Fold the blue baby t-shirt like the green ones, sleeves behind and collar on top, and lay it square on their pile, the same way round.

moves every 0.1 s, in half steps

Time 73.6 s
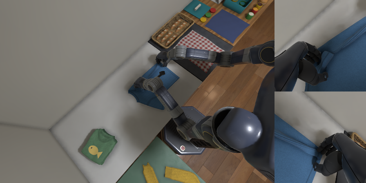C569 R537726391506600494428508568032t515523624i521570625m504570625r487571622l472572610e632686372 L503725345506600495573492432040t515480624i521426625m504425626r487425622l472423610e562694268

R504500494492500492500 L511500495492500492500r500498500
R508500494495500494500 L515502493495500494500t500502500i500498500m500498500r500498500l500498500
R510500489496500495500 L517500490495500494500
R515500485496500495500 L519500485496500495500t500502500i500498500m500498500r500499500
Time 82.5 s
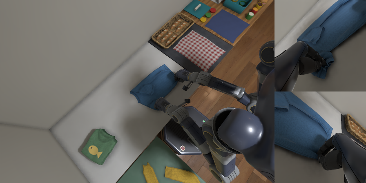C569 R565729357497600503437496578000t512549619i517558625m504557625r488552622l472554609e654684301 L533729311498600503563504423000t514442620i522448626m503451626r487453622l473451609e591680223

Lt506475485i496525488m502513494
R501500502499500498500 L501500497497500499500t506475484
R501498502497500497500 L500492500495500498500
R499494503494500496500 L499484503494500496500
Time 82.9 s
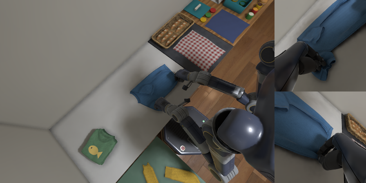C569 R566729357499600501437499578000t512549619i517558625m504557625r488552622l472554609e653685302 L533728311499600501563501422000t513439619i522450626m503455625r487453622l473451609e591680224

R499492503493500494500 L498478505493500494500
R499490503493500494500 L496474506493500494500t507478486
R498490505493500494500 L494472507493500494500
R496490506490500493500 L491470510492500492500
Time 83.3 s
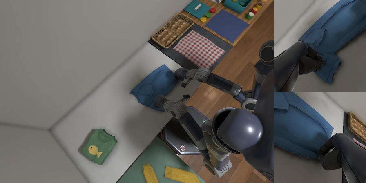C569 R565727358504600496437506578000t512549619i517558625m504557625r488552622l472554609e650687306 L532722312504600496563494423000t513439619i522450626m503455625r487453622l473451609e588684229

R496488506490500493500 L489470516490500491500t502518506i499500500m501495501r500496500l500496500
R494488507490500493500 L487472519490500493500
R493490510490500491500 L485474520490500493500
R491490510490500491500 L483476521490500491500t501514505i498503499m500496501
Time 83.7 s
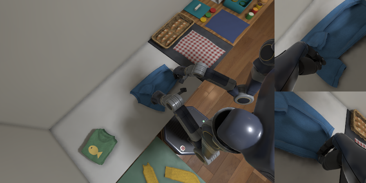C569 R563724360510599488438516577000t512549619i517558625m504557625r488552622l472554609e646692317 L529716316510599488562485423000t514443619i523447626m504453624r487449622l473447609e580691241

R493492510490500493500l500499500 L482478523490500491500t500509502i499505498m500498500
R500498509490500493500 L483480525490500493500t500510502i500504499m500498501
R500498509490500491500e501506624 L483484525490500493500t499512502i500502499m500497501
R495494509490500493500e497498631 L482488523491500495500i500501500m499497502
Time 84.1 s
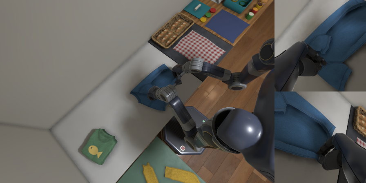C569 R563723362516597481439524575000t512549619i517558625m504557625r488552622l472554609e644695338 L525712322516597481561475425000t514445618i523449626m504454624r487449622l473447609e571694255

R491492509493500494500e488492595 L483490521493500494500i500501500
R494496507493500494500e487490560 L486492517493500494500t498509502
R495496504494500496500e489492540 L487494515496500495500i501499500
R499496503r500499500e494496525 L493498510t498508502
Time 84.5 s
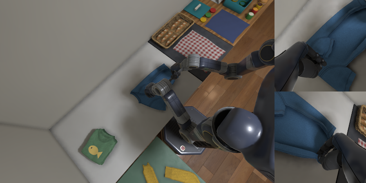C569 R561723363519595477440530574000t512549619i517558625m504557625r488552622l472553609e641693354 L521711326520595477560470426000t514447617i524451625m503454624r487449622l473447609e565694265

Re496498511 L499498503t497508502
L502498499498502501500i501498501
Lt497508503i502497501
L500500500500500500500
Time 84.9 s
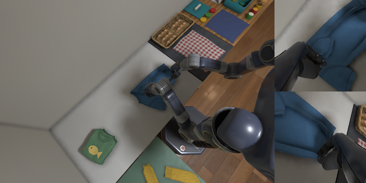C569 R561722363519595477440530574000t512549619i517558625m504557625r488552622l472553609e641693355 L521711326519595476560469426000t514447617i524452625m504455624r487449622l473447609e565695266

L501500497t496510504i502495502m499494503r500498500l499498501
L504500494503498501500t496519505i502489503m498487504r500491500l499492501
L509500490504498505500t495528504i503481504m498479504r500487500l499488501
L513502485507498506500t495531504i502478504m498482503r500484500l501488500
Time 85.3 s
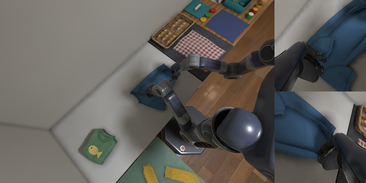C569 R561722363519595477440530574000t512549619i517558625m504557625r488551622l472553609e641693355 L522711324518596478561472426012t511466621i527438628m502440627r487439622l472438610e566695263

L518502481507496506500t499518501i500485502m499489500l500492500
L521504478508496508500t501507501i498493499m500492499r500495500l501492499
L523506477510496509500t502501501r500497500
L524510474510494509500t502500502i498500498m500497499
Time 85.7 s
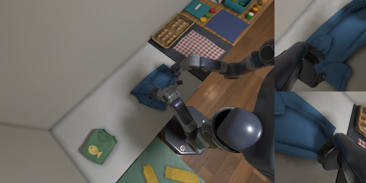C569 R561722363519595477440530574000t512549619i517558625m504557625r488551622l472553609e641693355 L526712320513598486565481426033t511477622i525429628m502430627r487431622l473429609e573694253

L525514472510494509500t502499501i498500498m502500499
L525516472511494510500t502499501i497501498
L526518471512492512500t502499501
L528520470512492512500e537460411
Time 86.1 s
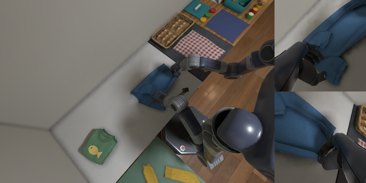C569 R561722363519595477440530574000t512549619i517558625m504557625r488551622l472553609e641693355 L531716314505600495570493429032t513477623i522430626m503431626r487430622l473428609e582689236

L527524473511494510500
L520528476510494509500
R500500500 L516530482507496506500t501499501i499501500
L513530490504498505500
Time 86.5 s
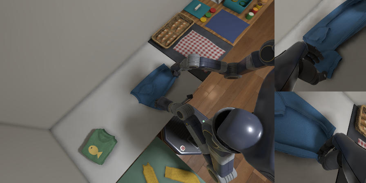C569 R561722363519595477440530574000t512549619i517558625m504557625r488551622l472553609e641693355 L536723310499600501573501431031t514476624i522430626m503431626r487430622l473428609e589680222

L506528495
L505528496503500501500
L503524497
L501518497501500502500
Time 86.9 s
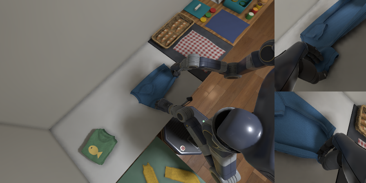C569 R561722363519595477440530574000t512549619i517558625m504557625r488551622l472553609e641693355 L536728309498600503573503432030t515476625i521431626m503431626r487430622l473428609e591678219

L502510499
hold
Lt501498500i500502500m501502500r500502500l500502500
L499506498t501497499i500504499m501502499r500508500l500507500
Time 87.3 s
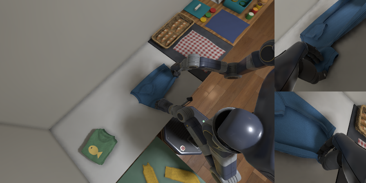C569 R561722363519595477440530574000t512549619i517558625m504557625r488551622l472553609e641693355 L536728310498600503573504431029t514475624i521432626m504432626r487431622l473429609e591678219

L498506501t502490498i500507498m500504499l500507500
L496506502t502482495i499510497m500505498l500506500
L496504502t503474491i499514496m500507498
L496502502t503472488i499515495m500508497r500501500
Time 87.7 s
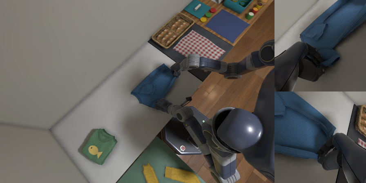C569 R561722363519595477440530574000t512549619i517558625m504557625r488551622l472553609e641693355 L535729310498600502573503432002t516457619i520442623m504438623r487438622l473436609e590678220

L499500503t503478489i500513495m500508497r500502500l500502500
L499500503t503482492i500514495r500503500l500503500
Lt503482491i499516494m500505499r500504500l500504500
L498500501i499517494
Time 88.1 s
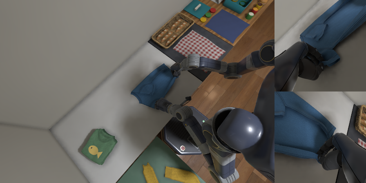C569 R561722363519595477440530574000t512549619i517558625m504557625r488551622l472553609e641693355 L535729311498600503573504432000t516453619i521440624m504442622r487441622l472440609e590679221

L498502501t503481490i499519493m501506499r500503500l500503500
L498502501r500503500
L499502503t503479489i498520492m501507498r500503500l500503500
L499502503t503478489i497520492
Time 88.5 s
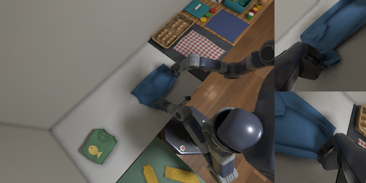C569 R561722363519595477440530574000t512549619i517558625m504557625r488551622l472553609e641693355 L534729311498600503573504432000t516453619i521441625m505443623r487445622l472443609e589680221

Lt503478488m500508497r500502500l500502500
Li499522491r500502500l500502500
Lt505477487m500509497
L499504498
Lt505476487i500523491r500501500l500501500
Li500523490m501509496r500501500l500501500
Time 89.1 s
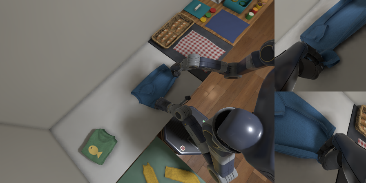C569 R561722363519595477440530574000t512549619i517558625m504557625r488551622l472553609e641693355 L534729312497600503573504432000t514453620i519441626m503444624r487447622l472445609e589680222

Lt505475486r500502500
Li502524490m501509496l500502500
hold
hold
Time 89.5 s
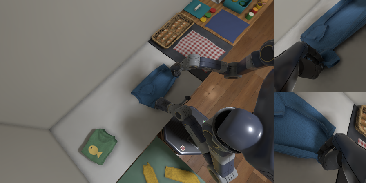C569 R561722363519595477440530574000t512549619i517558625m504557625r488551622l472553609e641693355 L534729312497600503573504432000t516453620i521441626m503445624r487449622l472447609e589680222

Lm501509496
Lt504474485r500501500
L502502499
L502496499497500497500i497524489
L500488500496502495500
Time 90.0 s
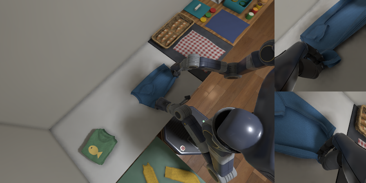C569 R561722363519595477440530574000t512549619i517558625m504557625r488551622l472553609e641693355 L534728312499600502573502431000t517453620i522441626m503446624r487450622l472448609e589680222

L499482503496502495500m501509496
L497480503493500494500
L497480503493500494500
L496478506493502494500
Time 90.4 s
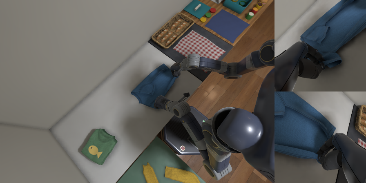C569 R561722363519595477440530574000t512549619i517558625m504557625r488551622l472553609e641693355 L533724312503600497572496431000t516453620i522441626m503446624r487450622l472448609e586684226

L494476507493502494500
L493476510492502492500
L490476511494502492500
L489476514492502492500
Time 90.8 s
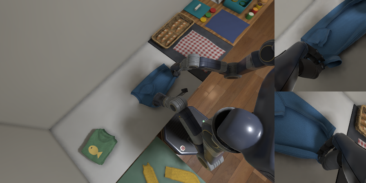C569 R561722363519595477440530574000t512549619i517558625m504557625r488551622l472553609e641693355 L531719315509599492571488430000t516453620i522441626m503446624r487450622l472448609e582688235

L487478515491500491500
L484480518491500491500
L481482522491502491500
L479482522490502491500
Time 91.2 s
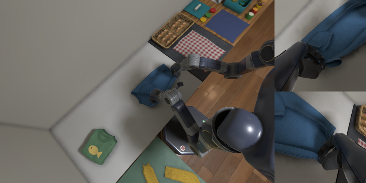C569 R561722363519595477440530574000t512549619i517558625m504557625r488551622l472553609e641693355 L527714319516598485569478431000t516453620i522441626m503446624r487450622l472448609e575693248

L477484523490502491500
R502500499497500499500 L476488526491502491500
R498500501497500497500 L476492526491502491500
R496500506496498495500 L476494526490502493500
